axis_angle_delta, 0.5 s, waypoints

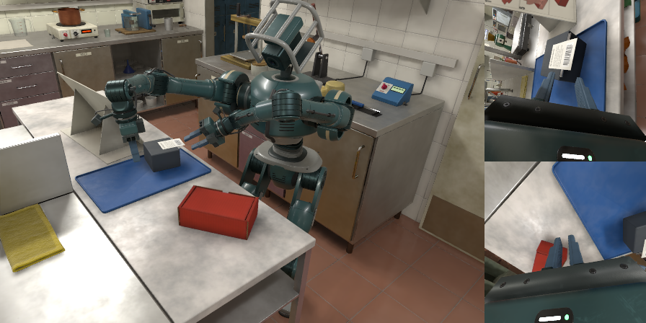R 572 -253 182, -2 14 -99, -67 -73 -9, 14. L 272 -265 98, 37 -78 -51, -48 30 -82, 40. Base. Camera 1304 500 751, -77 -40 -50, -48 88 3

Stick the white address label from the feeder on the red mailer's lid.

right position: 0.0 0.0 0.0
left position: -0.8 -5.7 -0.7; rotation: -0.09 0.02 -1.00 0.5
base: 0.0 0.0 0.0
